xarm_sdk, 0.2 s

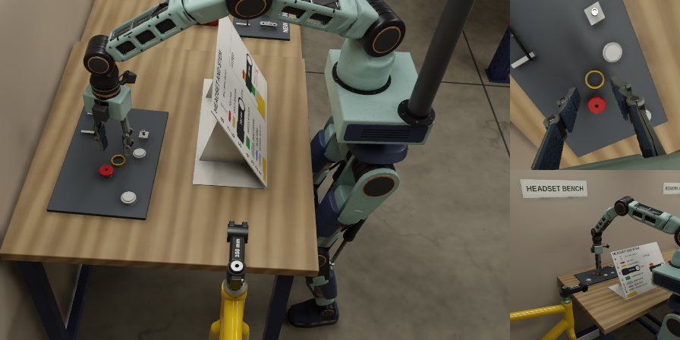R 647 104 80, -1 1 -100, -95 31 1, 52. Base. Camera 427 1128 1167, -9 -65 -75, -100 5 8
arm.set_servo_cartesian([646.5, 104.1, 80.0, 179.6, 0.2, -108.3])
arm.set_gripper_position(322)
base.move(0.0, 0.0, 0.0)

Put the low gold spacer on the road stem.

arm.set_servo_cartesian([646.5, 104.0, 72.0, 179.7, 0.2, -108.3])
